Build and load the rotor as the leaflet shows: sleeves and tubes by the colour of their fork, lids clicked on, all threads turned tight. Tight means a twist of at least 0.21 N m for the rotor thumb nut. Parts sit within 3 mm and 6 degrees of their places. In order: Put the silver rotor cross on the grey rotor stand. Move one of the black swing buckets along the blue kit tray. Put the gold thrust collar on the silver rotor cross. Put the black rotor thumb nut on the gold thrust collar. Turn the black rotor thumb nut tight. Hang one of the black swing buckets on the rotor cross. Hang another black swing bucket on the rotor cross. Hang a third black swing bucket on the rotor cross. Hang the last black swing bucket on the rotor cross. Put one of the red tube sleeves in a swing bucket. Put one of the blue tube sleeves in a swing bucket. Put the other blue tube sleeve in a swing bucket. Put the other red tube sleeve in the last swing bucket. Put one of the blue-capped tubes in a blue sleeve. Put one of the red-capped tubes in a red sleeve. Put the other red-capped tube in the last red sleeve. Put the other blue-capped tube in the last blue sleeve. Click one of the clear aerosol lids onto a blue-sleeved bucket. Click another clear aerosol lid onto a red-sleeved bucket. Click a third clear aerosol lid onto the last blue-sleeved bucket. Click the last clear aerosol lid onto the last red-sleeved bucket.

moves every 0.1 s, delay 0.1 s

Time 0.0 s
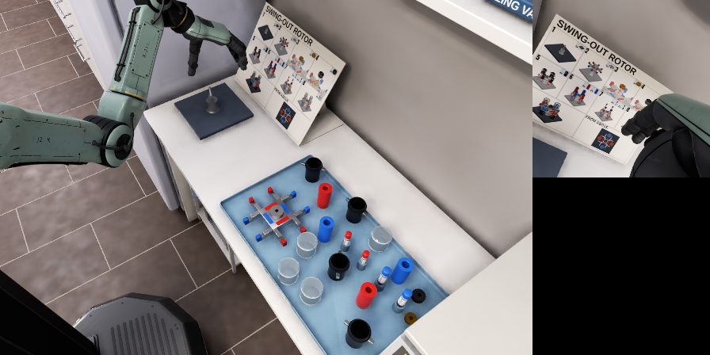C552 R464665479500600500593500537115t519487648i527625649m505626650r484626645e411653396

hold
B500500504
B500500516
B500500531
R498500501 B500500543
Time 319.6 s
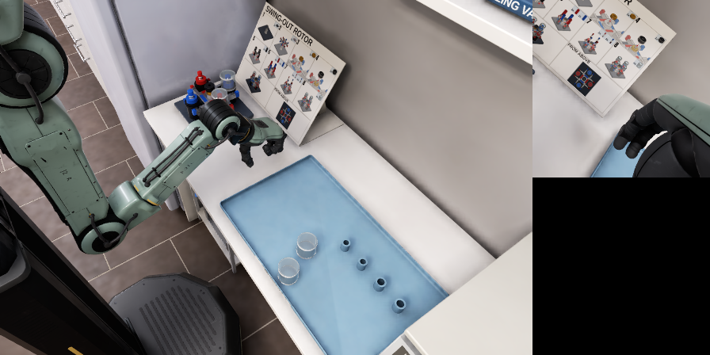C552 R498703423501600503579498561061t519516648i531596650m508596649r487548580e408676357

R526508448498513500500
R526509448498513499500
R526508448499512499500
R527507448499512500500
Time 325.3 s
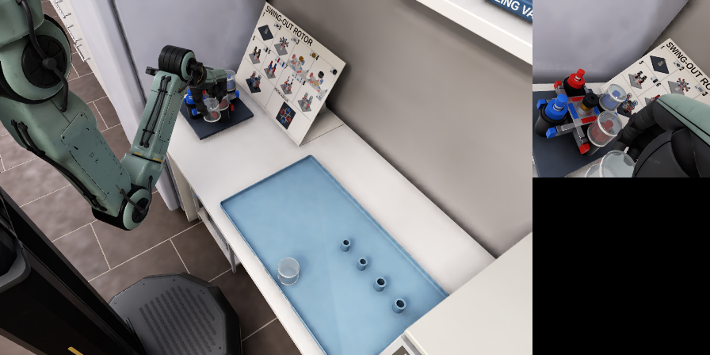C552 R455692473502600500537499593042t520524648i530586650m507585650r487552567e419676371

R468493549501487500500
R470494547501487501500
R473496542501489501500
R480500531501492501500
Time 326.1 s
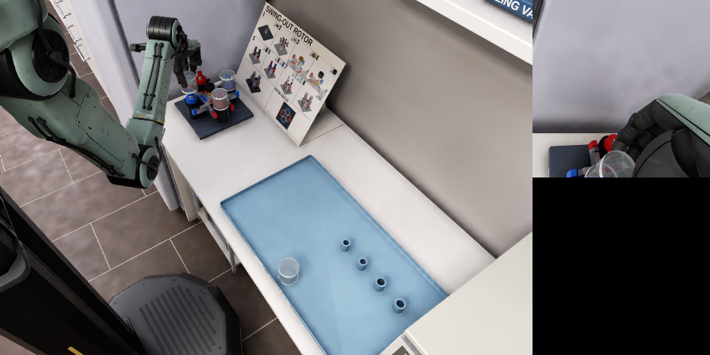C552 R437690501501600501512499599042t520524648i530586650m507585650r487552567e422671394

hold
R501501501501500502500
R501502502
R501508501
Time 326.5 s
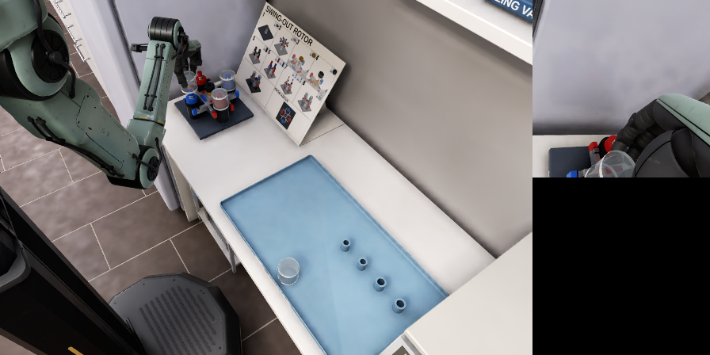C552 R437691501500600502512498599042t520524648i530586650m507585650r487552567e422671394

R501514500
R500518500
R500519500
R500517500
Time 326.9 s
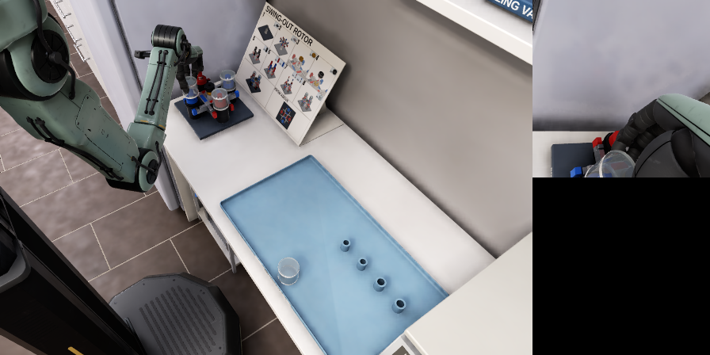C552 R437698501500600502512498599043t520524648i531586650m507586650r487552567e422672391

R500513500t500525494m501489497
R500511500
R500509500
R500508500
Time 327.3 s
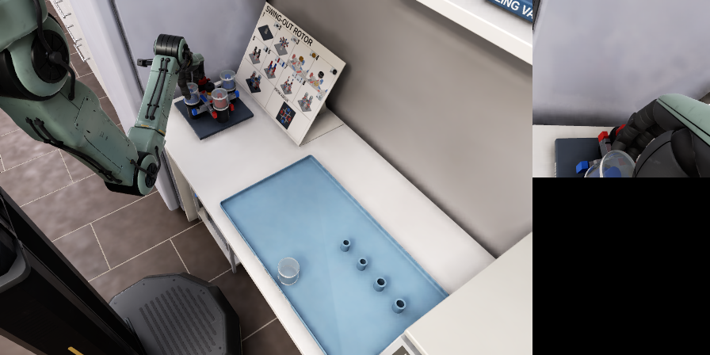C552 R437703501500600502512498599043t519524648i531586650m508586650r487552567e421672390

R500508501
R500509501
R500511501
R500514500
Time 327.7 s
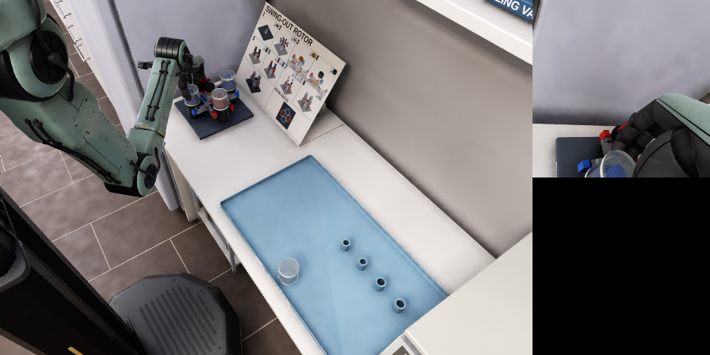C552 R437704502500600503512497599043t518523648i531585650m508586650r487552567e421672389

R500517500t503527494m499488496
hold
hold
R501507500t502521496i499491498m500492498
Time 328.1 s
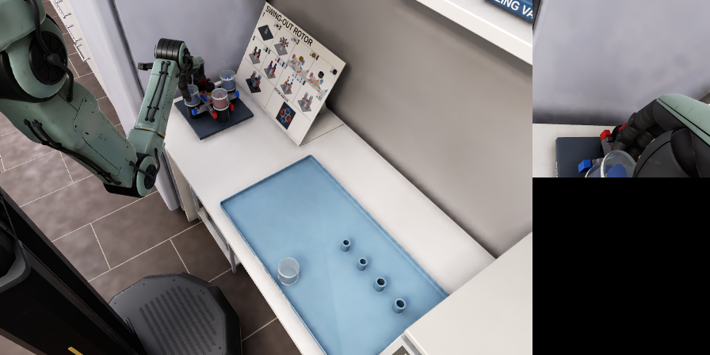C552 R437705502500600503512497599043t518522648i531584649m508585649r487552567e421672389

R501500501t501507499i500497499m500497499
R500500501t500499500i499500500m501500500
R500500500i500501500m500501500
R500499499
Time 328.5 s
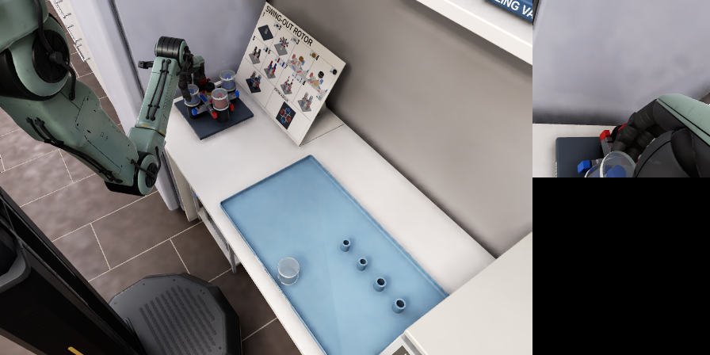C552 R437704502500600502512498599046t518520648i531585649m508585649r487552567e421672390

R500498500t500501500i500501500m500501500
R500490500t500498500i500503500m500503500
R502480498t500494500i500509500m500509500r500498503
R509477489500502501500t501493500i500509500r500497507
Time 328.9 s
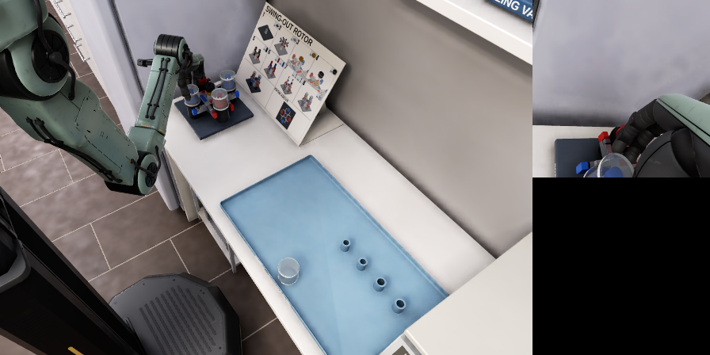C552 R437701502500600502512498599051t518519648i531588649m508589649r487552567e421672390

R518479478500505501500t501497500r500497508
R527488466500507500500t501501500r500499507
R534498457499508500500r500500505
R535503453499509500500m500500501
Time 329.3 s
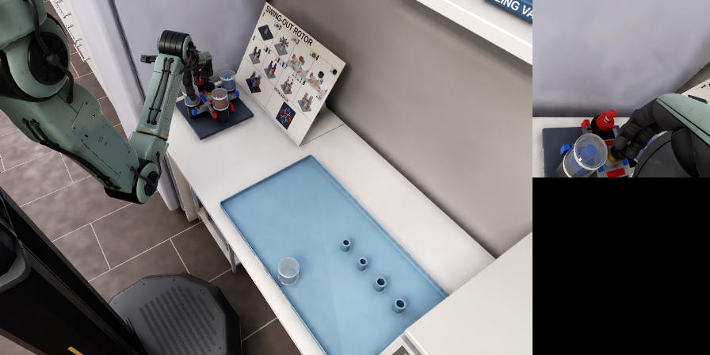C552 R448694488499600502522498598061t519515648i531596649m508596649r487549578e422674382

R534504452499509499500r500500502
R533505451499509499500
R532505450499510500500
R532506450499510500500
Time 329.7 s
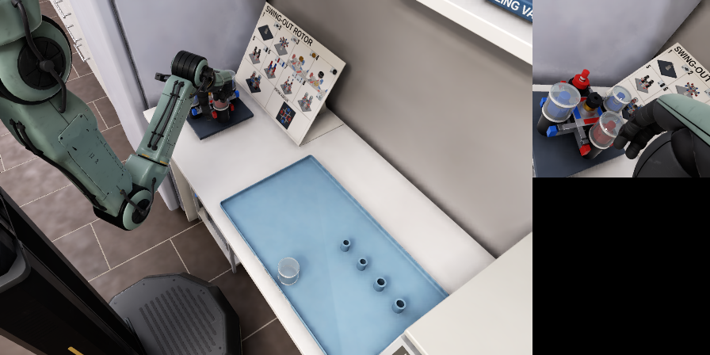C552 R462696469499600503534498594061t519516648i531596649m508596650r487549579e420676371

R531506450499509499500
R529505449499509499500
R529505448499509499500
R528505447499509499500
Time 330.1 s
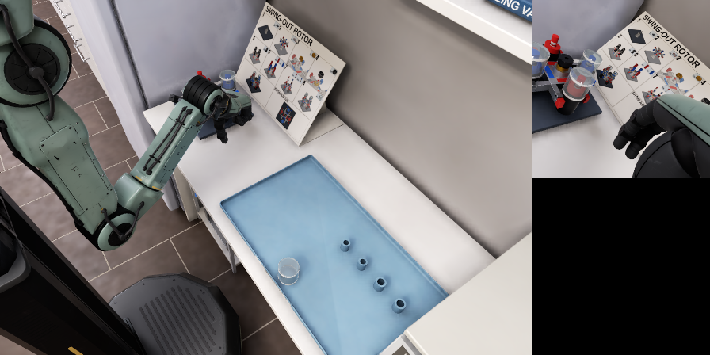C552 R477698444500600503548497588061t519516648i531596649m508596650r487549579e411676357

R527506447499509500500
R525506448499509500500
R524505448499509499500
R523505449498509499500
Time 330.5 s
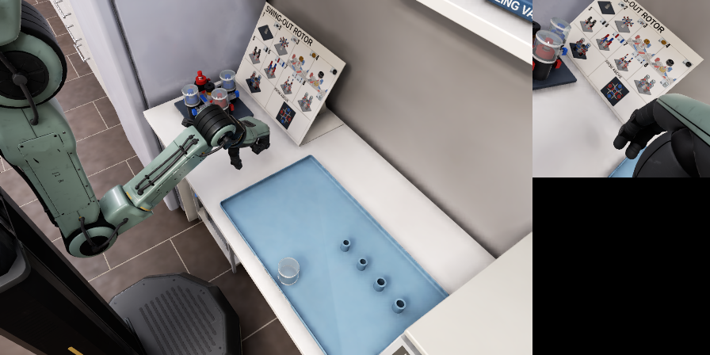C552 R488700421500600503559497580061t519516648i531596649m508596650r487549579e403675355

R521505450498508499500
R520505450499508500500
R519505449499508500500
R519505449498508500500
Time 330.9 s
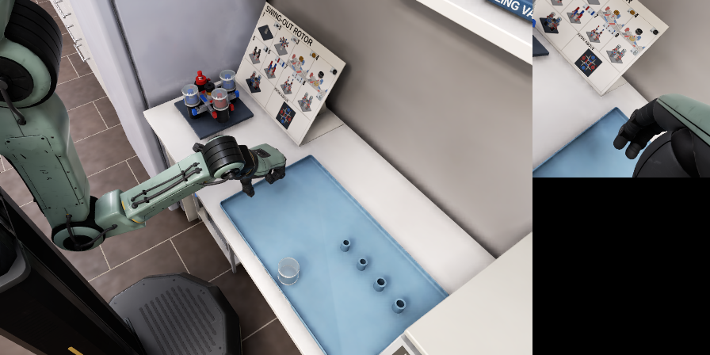C552 R497702399501600503569497572061t519516648i531596649m508596650r487549579e400675359

R519505448498508500500
R518505446499509500500
R518506444499509499500
R516508445498508500500
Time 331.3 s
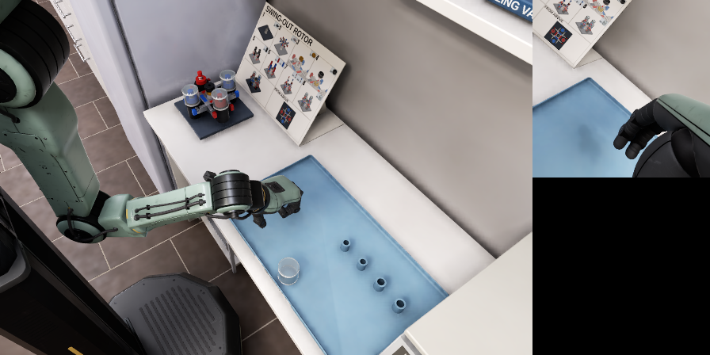C552 R505704375501600503578497563061t519516648i531596649m508596650r487549579e404676363

R515509448498508500500
R512511456499507500500
R508514468499505500500
R505513481
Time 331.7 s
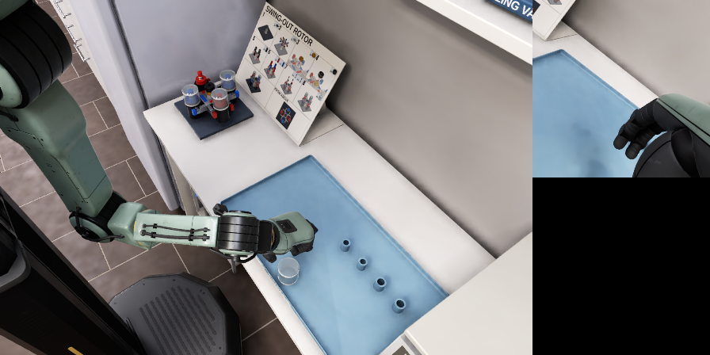C552 R511709356501600503583497555061t519516648i531596649m508596650r487549579e410676364

R502507492
hold
hold
hold
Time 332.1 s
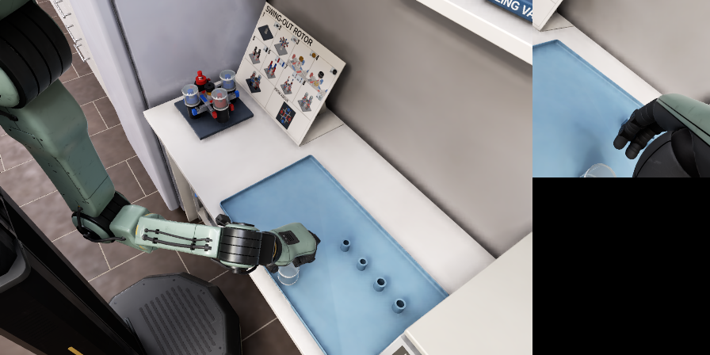C552 R511710354502600502584498555061t519516648i531596649m508596650r487549579e411676363

R501514500499500500500t500499501i500502501m500502500
R501527500
R500529500t500499500i500501500
R500524500
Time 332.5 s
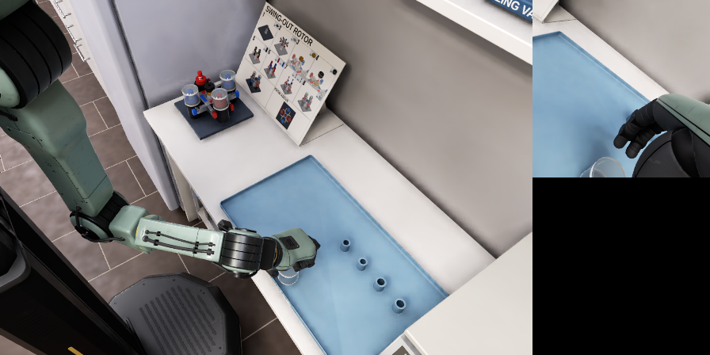C552 R512720354501600501584498555064t519515649i531598650m508597650r487549579e409676364

R500513500
hold
hold
Rt500502500i500498500m500498500
Rt500505500i500495500m500495500
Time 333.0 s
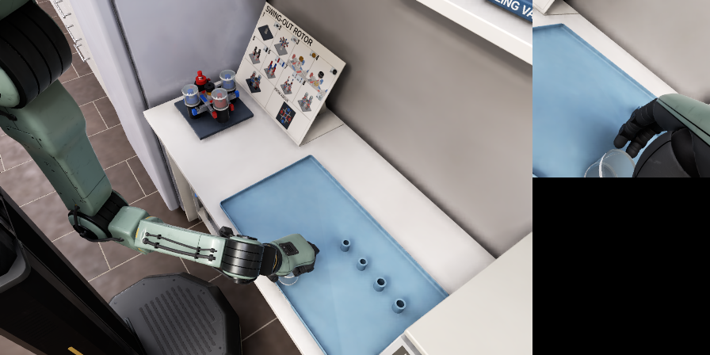C552 R512723354502600501584498555063t519515649i531598650m508597650r487549579e409676364

Ri500495500m500495500
Rt500505500i500495500m500495500
Rt500504500i500495500m500494500
Rt500504500i500495500m500494500
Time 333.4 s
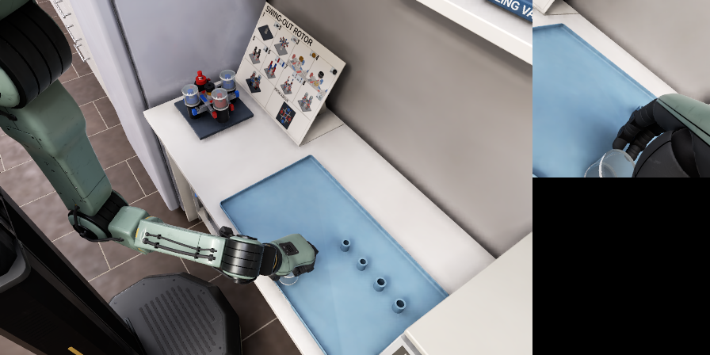C552 R512723354502600501584498555050t519521649i531591650m508590650r487549579e409676364

Rt500504500i500495500m500494500
Rt500499500i500495500m500499499
Rt500501500i499500500m500499499
Rt501511498i499497499m500495498r500500499
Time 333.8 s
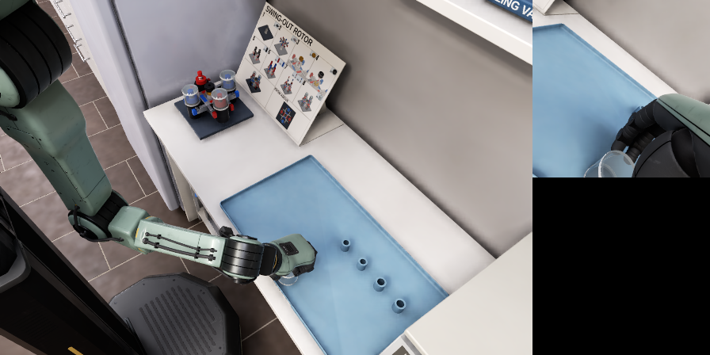C552 R512723354502600501584498555047t519520649i531586650m508587650r487549579e409676364

Rt502522496i499493498m500490497r500500496
Rt502526494i499489497m500487496
R499498502i499489498r500500496
R498488508t502525494i499488498m500487496r500500497
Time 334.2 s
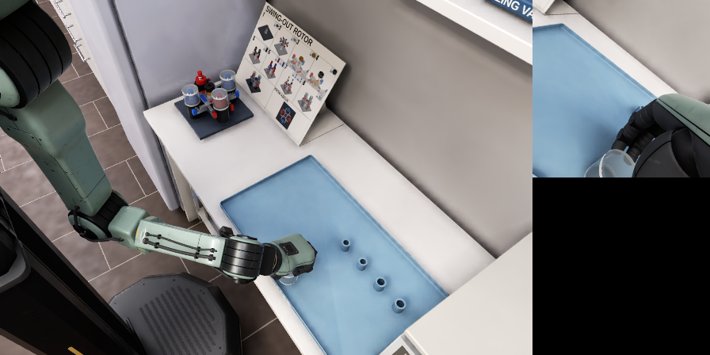C552 R511722354502600501584498555042t519524648i531586649m508586649r487549575e409676364

R497479518500498500500t502524495r500500497
R494477535500495500500r500501497
R490481549500494500500
R488485554500493500500r500501497
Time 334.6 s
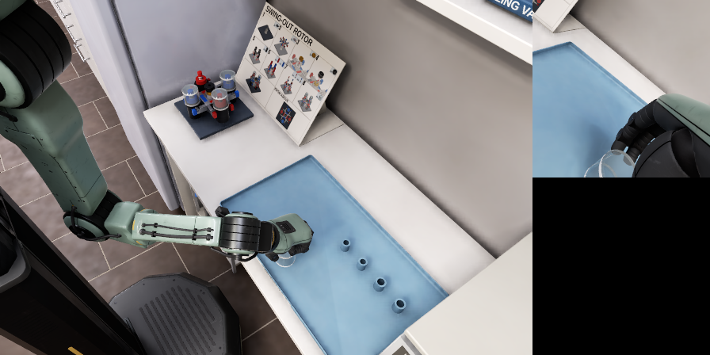C552 R509713369501600500580499560042t519524648i531586650m508586649r487550571e404676364

R487487555500493500500
R487488554501493500500r500501497
R487488552502493500500
R487489552501493500500
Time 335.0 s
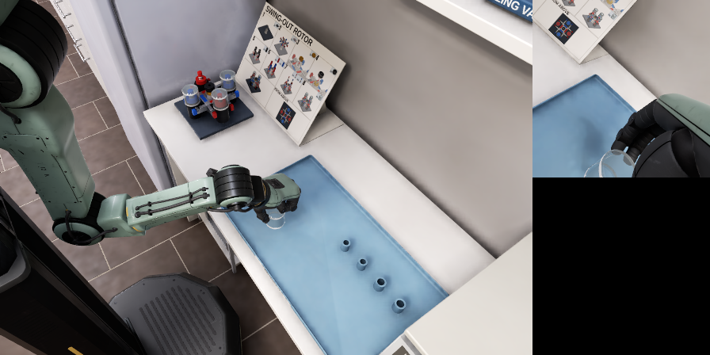C552 R502708392502600500573499568042t519524648i531586650m508586649r487551568e401675360

R486489552501492500500
R485488552502492500500
R484488553502493500500
R483488554501493501500
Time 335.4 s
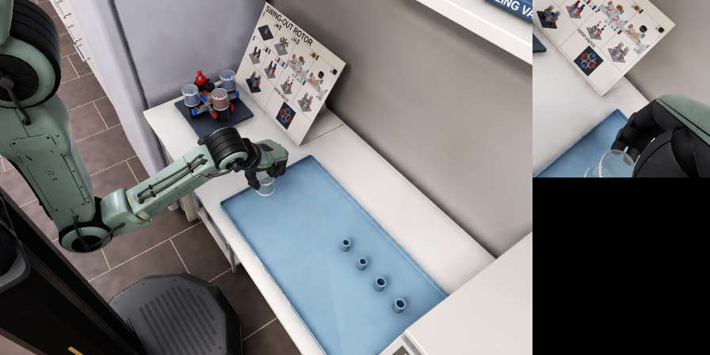C552 R495703416502600500565499576042t519524648i531586650m508586649r487551568e405676357

R482488555501492501500
R482488556501492500500
R481488556501492500500
R479487555501492501500
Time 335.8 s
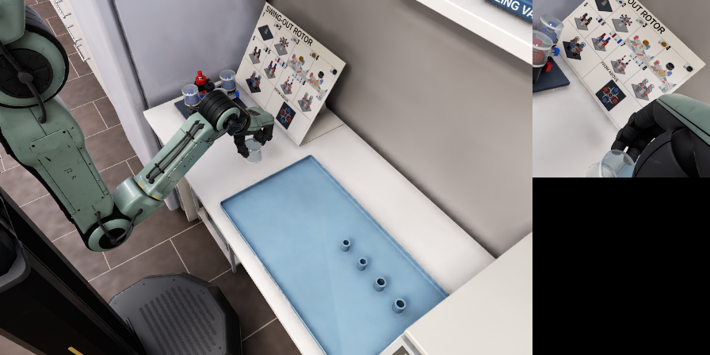C552 R487697440502600500556499583042t519524648i531586650m508586649r487551568e414676361

R478486555501492501500
R478487555501491500500
R478487554501491500500
R476487554501492501500
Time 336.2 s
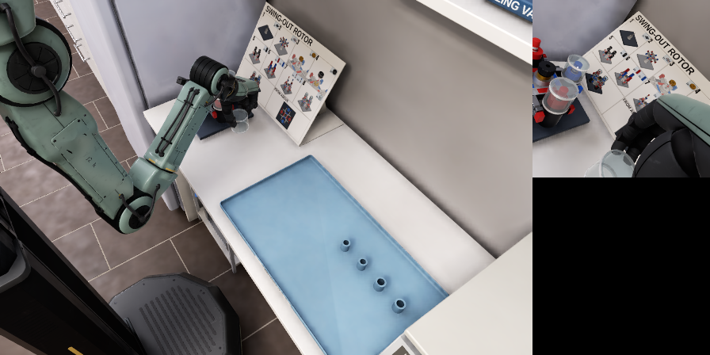C552 R476691464502600500545499589042t519524648i531586650m508586649r487551568e423676373

R476487554501492501500
R475487554501492500500
R474486553501492500500
R473486552501492501500
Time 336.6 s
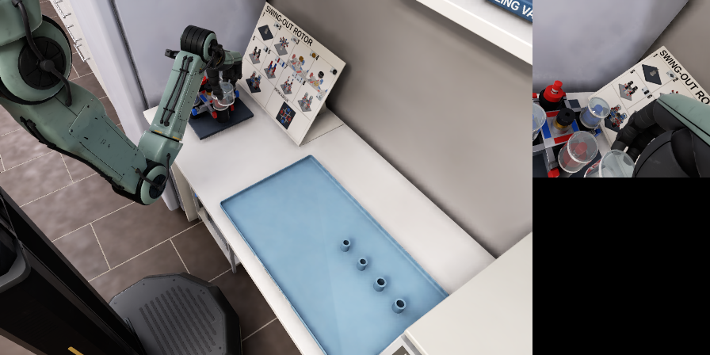C552 R465686488501600501534499594042t519524648i531586650m508586649r487551568e428672390

R472487551501492501500
R471488552501491500500
R471491552501491500500
R471498549501492500500
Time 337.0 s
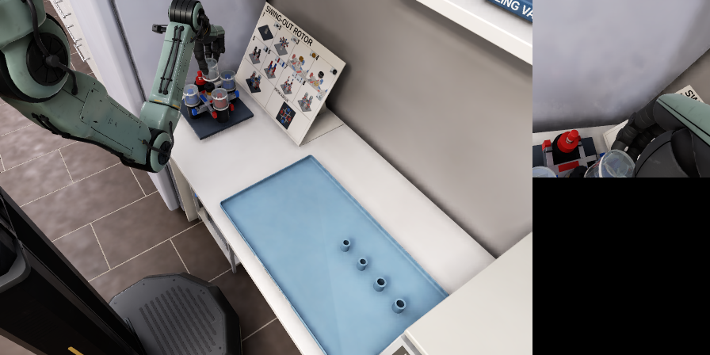C552 R451681511501600501521499598042t519524648i531586650m508586649r487551568e429665407

R473508544501493500500
R479517533501494500500
R489523517
R497521506
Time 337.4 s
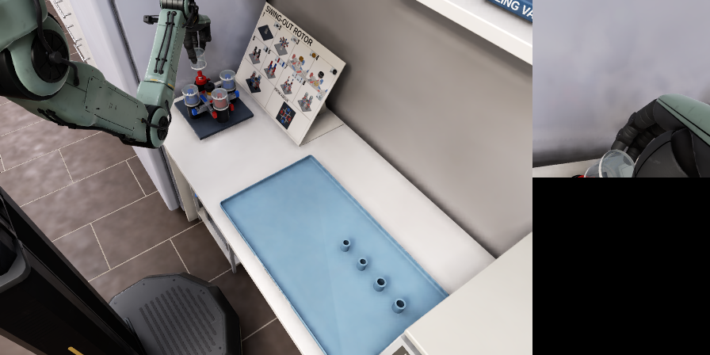C552 R442686525501600500513500599042t519524648i531586650m508586649r487551568e427660415

R501512501
hold
hold
hold
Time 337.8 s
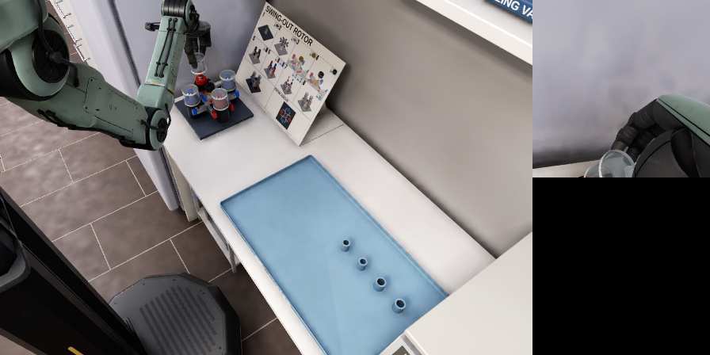C552 R442690525501600501513499599042t519524648i531586650m508586649r487551568e426661414

R501500500501500501500
R502502499502500502500
R503508499
R501514500
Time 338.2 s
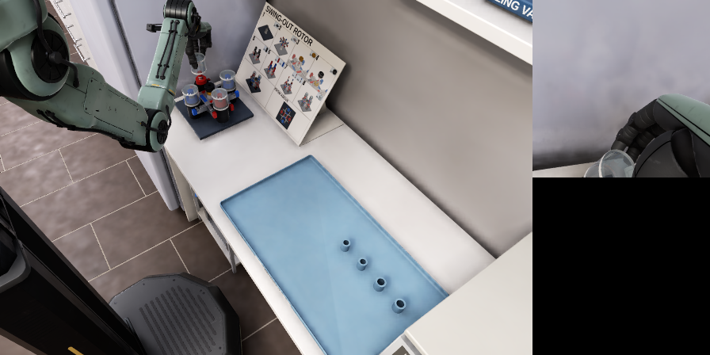C552 R443692525499600503513497599042t519524648i531586650m508586649r487551568e427662413

R500519500
R500520500
R500517500
R500512500
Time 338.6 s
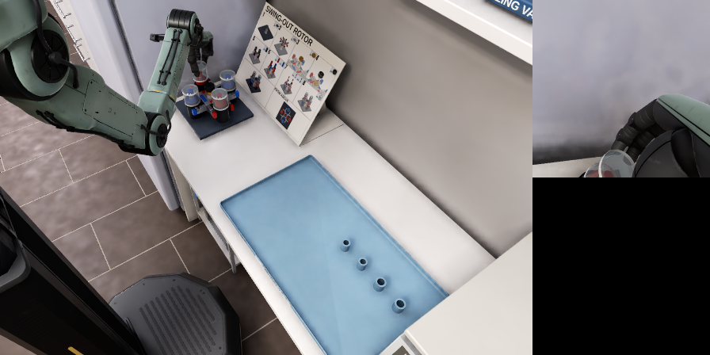C552 R442700525499600503513497599043t519524648i531586650m508586649r487551568e426663411

R500510499
R500508499
R500508500
R500508501
